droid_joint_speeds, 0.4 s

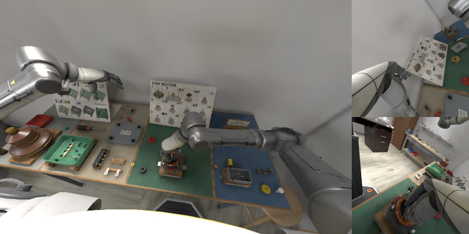R joints 53 31 -72 130 68 -67 -5, 356 60 114, -7 -8 -99, -30 95 -6, 10, tips 16 36 134, 26 60 136, 6 63 135, -11 47 60. L joints 9 81 4 133 77 -61 1, 541 385 339, 26 8 -96, -71 69 -14, 104, tips 9 10 133, 25 -112 135, 7 -113 135, -11 -113 131. Torso joints 786. Base. Head 7 49. Camera 132 12 682, 65 8 -75, 13 -99 0

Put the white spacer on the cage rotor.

[0.00, 0.00, 0.00, 0.00, 0.00, 0.00, 0.00, 0.77, -0.003, -0.009, 0.000, 0.000, 0.018, 0.000, 0.000, 0.019, -0.001, 0.000, -0.007, 0.021, 0.00, 0.00, 0.00, 0.00, 0.00, 0.00, 0.00, 0.00, 0.000, 0.000, 0.000, 0.000, 0.000, 0.000, 0.000, 0.000, 0.000, 0.000, 0.000, 0.000, 0.000, 0.000, 0.000, 0.000, 0.00, 0.00]
